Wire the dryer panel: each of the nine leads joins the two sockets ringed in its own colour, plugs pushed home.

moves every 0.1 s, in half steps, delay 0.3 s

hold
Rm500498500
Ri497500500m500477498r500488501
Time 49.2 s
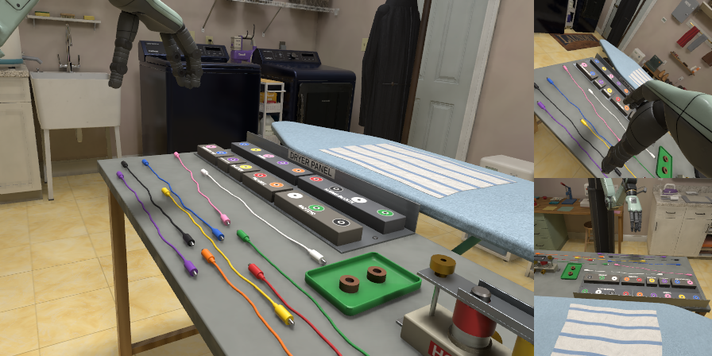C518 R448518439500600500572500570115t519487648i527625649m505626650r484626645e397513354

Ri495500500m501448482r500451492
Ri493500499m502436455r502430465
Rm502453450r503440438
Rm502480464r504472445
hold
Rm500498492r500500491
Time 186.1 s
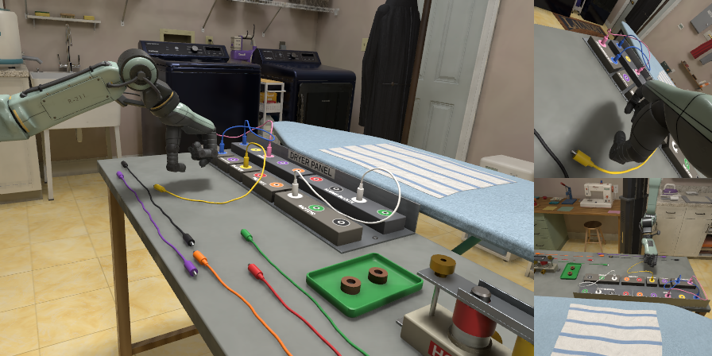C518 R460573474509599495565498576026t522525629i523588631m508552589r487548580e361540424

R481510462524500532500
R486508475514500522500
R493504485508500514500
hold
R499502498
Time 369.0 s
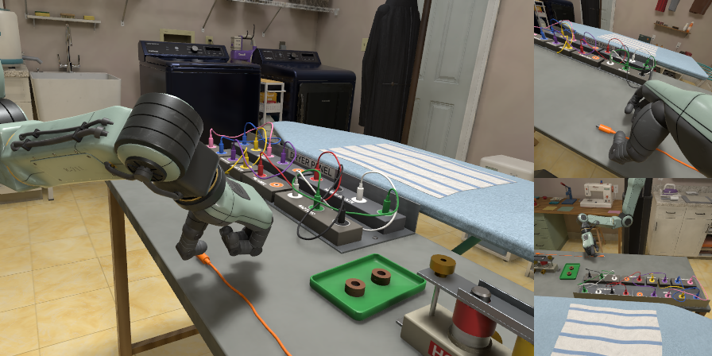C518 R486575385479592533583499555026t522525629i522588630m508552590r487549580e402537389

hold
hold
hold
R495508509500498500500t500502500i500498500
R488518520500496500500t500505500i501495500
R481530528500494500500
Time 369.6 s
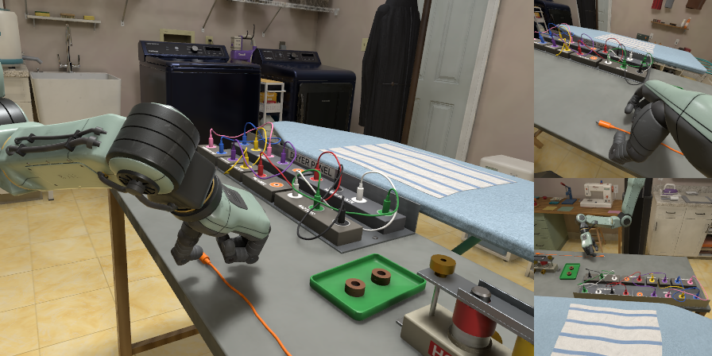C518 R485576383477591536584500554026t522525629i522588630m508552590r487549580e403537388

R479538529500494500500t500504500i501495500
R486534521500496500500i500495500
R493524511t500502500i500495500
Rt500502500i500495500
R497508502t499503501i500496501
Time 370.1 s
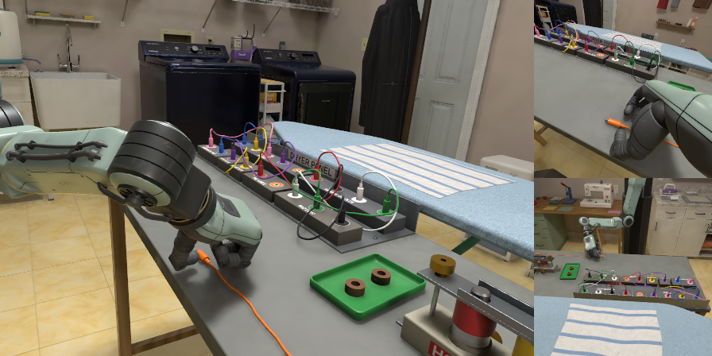C518 R481582389475591535582500558019t522529629i523583630m508552590r487549580e399538391

Rt499503501i500496501
Rt499504501i500496501
Rt499504500i500495500
Rt499504500i500495500
Rt499504500i500495500
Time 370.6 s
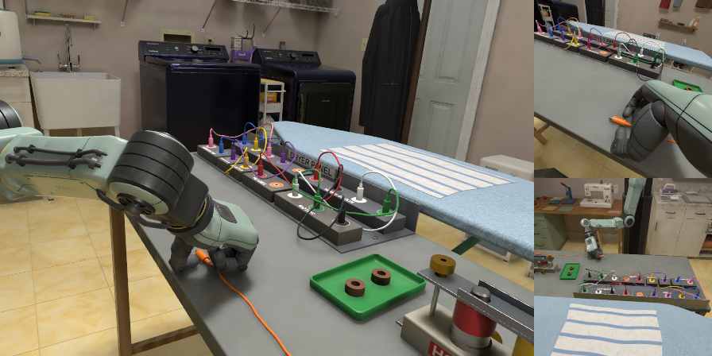C518 R481584390475591534581500558013t523532628i524576630m508552590r487549580e398538391

Rt499504501i500495501
Rt499504501i500495501
Ri500495500
R498508501500498500500t499500501i500499500
Rt500503499i501496498m500500498r500500499
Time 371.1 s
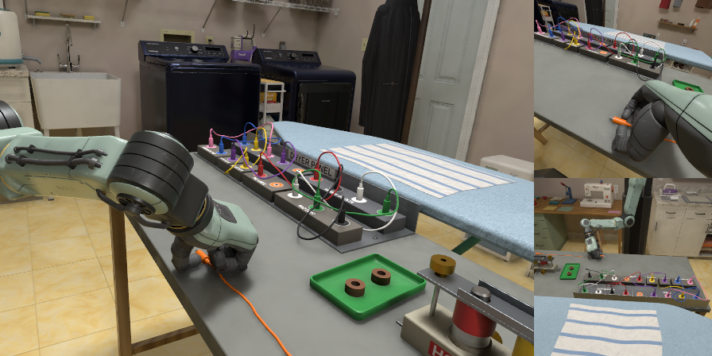C518 R481584390476591534581500558004t523537628i524568631m508552590r487549580e398538392

Rt500507497i502493496m500499496r500500496
Rt500512495i502489493
R498496504t501515493i503486491m500500496r500500496
R497484510500496500500m500500496r500500497
R491468527499490498500t501515494i503486493m500500496r500500497
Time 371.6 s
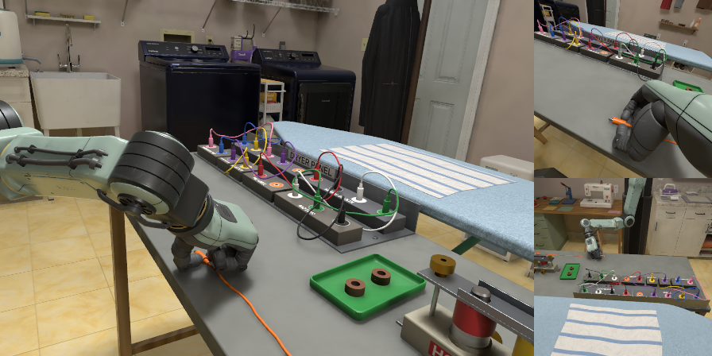C518 R481584390476591534581500559000t523539627i525565630m508552587r487549577e398538392

R481458550498484494500t501511496i502490495m500500496r500501497
R467460579497478492500t500508497i501492496m500500496r500501497
R458466603494472489500t501510496i502490495m500500496r500501497
R455476616495470486500t501512495i502489494m500500496r500501497
R453484620495468484500t502514494i503487493m500501497r500501497
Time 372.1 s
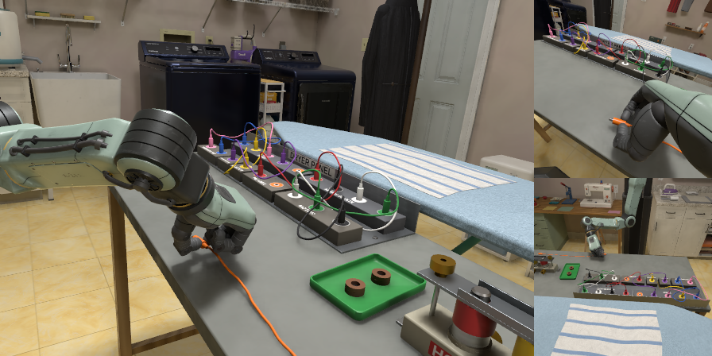C518 R478578396475592531576499564000t523540628i525565630m508552582r487549573e396539394

R455488618495466481500t502515492i503486491
R459492617496464478500t502517491i503484490m500502499r500501499
R471496616496460475500
R484498613497456470500i503484490
R515498605500450464500
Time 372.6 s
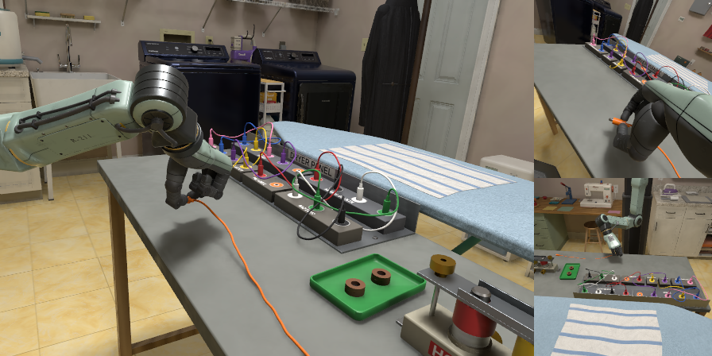C518 R467572426481597517554495584000t523540628i525565631m508553576r487551568e383540402

R549498593504446459500
R581494572507448454500
R602490547511454449500
R606482526514464443500
R599476514519474437500
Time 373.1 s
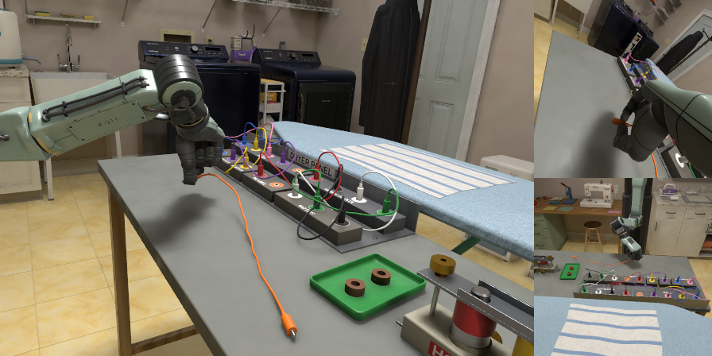C518 R468571455506599510510489599000t523540628i525565631m508554576r487551568e386540403

R585474508523482434500
R571476506524488436500
R561482503523492439500
R552488502526496445500
R541498501523498452500
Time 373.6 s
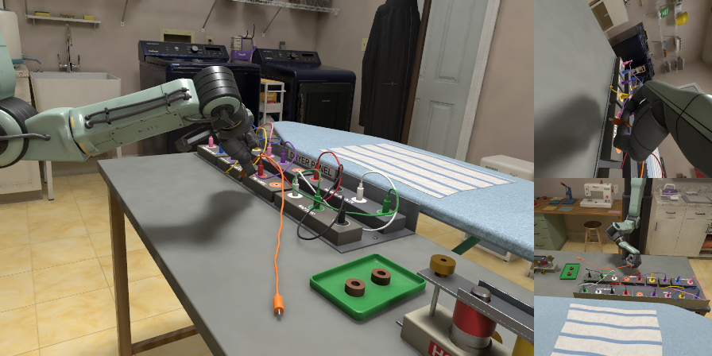C518 R498565464554577533469482593000t523540628i525565631m508554576r487551568e397539405

R530510500517500464500
R520518497513502475500
R512520499506502485500t503515493i503486492
R503518500502500493500t502510495i501490494m500500499r500501499
R500510500t502507496i502493496
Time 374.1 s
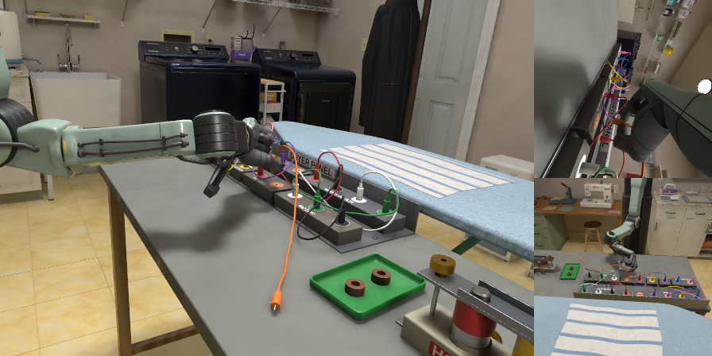C518 R510562466578540547457481588000t523540628i525565631m508554576r487551568e395539404

Ri501493496
hold
Rt501508497m500500501
hold
hold
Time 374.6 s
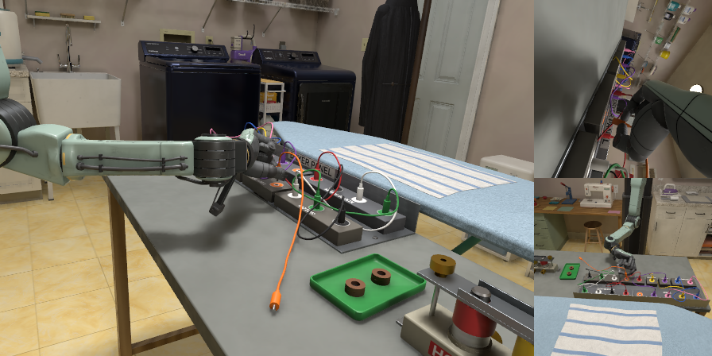C518 R511565466580535548456481588001t523540628i525565631m508554575r487552567e395539403

R499500506488500497500
R497502510478500494500
R496502511478500494500t501509496
R496504508482502496500t500509497i502491496
R500506503
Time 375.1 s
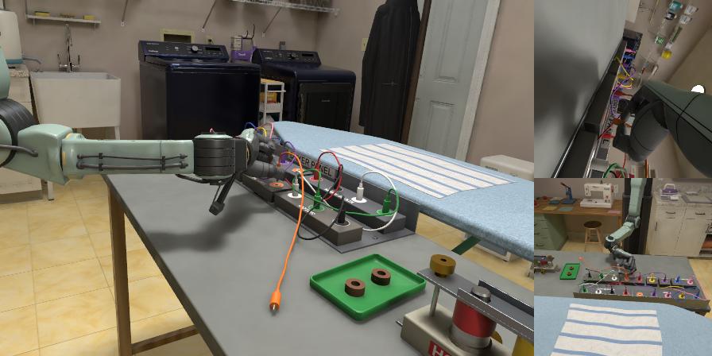C518 R511565466581536546456484588001t523540628i525565631m508554576r487552567e395539404

R500510500497500500500
R500514500t500510496i501491495
R501516502
R500510500
R500508500t502512495i502489494r500499501
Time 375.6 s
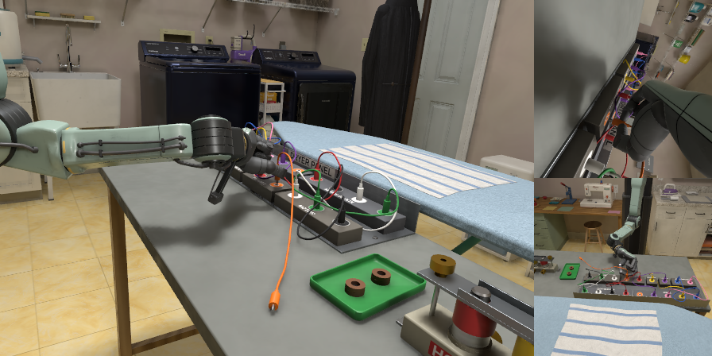C518 R511567467582540541457497590001t523540629i526564631m508554576r487552567e394539404

Rt503513494i503487492
Rt503515493i503486491
Rt503517492i503484490
Rt504518491i504483489
Rt504521489i504480486
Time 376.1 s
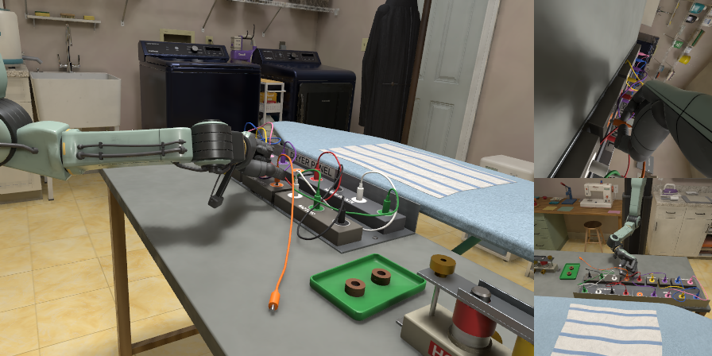C518 R511568468582539541456497590000t521540629i525564631m508554576r487551568e394539404

R502506499506500501500t506528483i506474480
R503504498511500504500t505529482i506473479
R502504496511500504500
R500506497507500502500t505529482i507473478
R500512500504500502500
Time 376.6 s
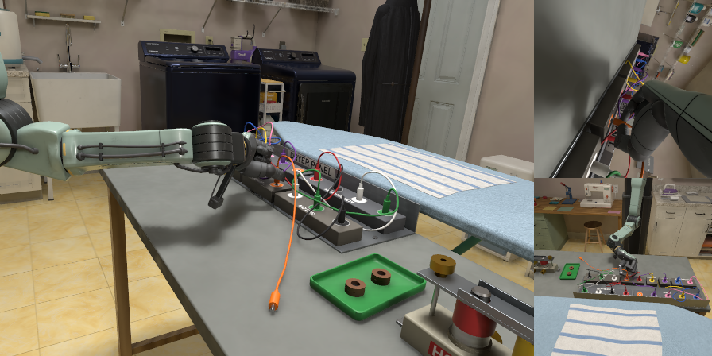C518 R511569467582539542456496590000t521540629i525564631m508554576r487551568e394539404

R500518500
R500522500
R500524500
R500526500
R500530500
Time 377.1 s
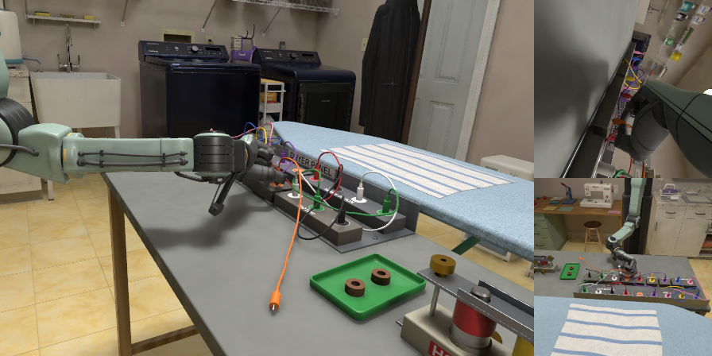C518 R511570467581538544457490589000t521541629i525564632m508554576r487551568e395539404

R500532500
R503528500
hold
hold
R503514500
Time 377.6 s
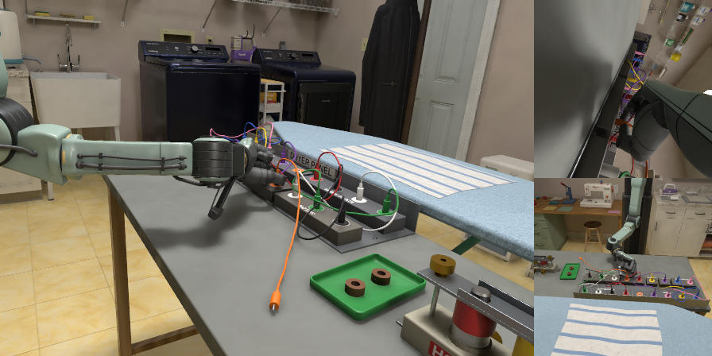C518 R511571467582538544456490589000t518542628i525565632m508554576r487551568e395539404

R503502500
R503498500
R502494499
hold
hold
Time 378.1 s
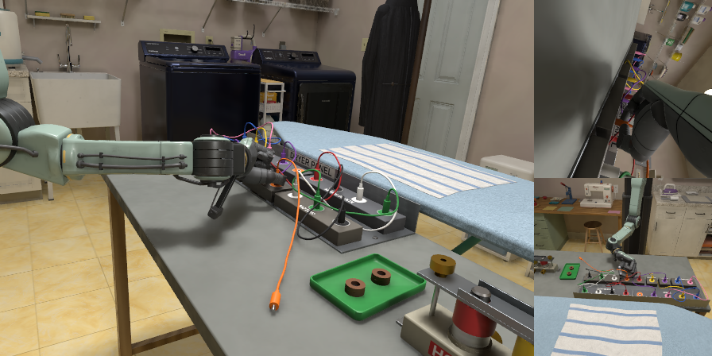C518 R511571467581539544457490590000t518542628i525565632m508554576r487551568e395539404

hold
hold
hold
R500502500t503517491i503483489
R500506500t500502499i500498499
